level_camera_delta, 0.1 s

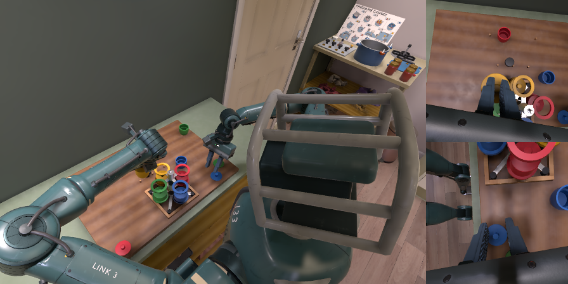R 67 749 610, -21 93 -28, -81 -1 58, 28. L -171 627 508, -30 86 41, 82 1 58, 10. Base. Camera 849, 7 71 70, 100 -9 0

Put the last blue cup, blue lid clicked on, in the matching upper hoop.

R517518509500513500500 L528502530500500500490
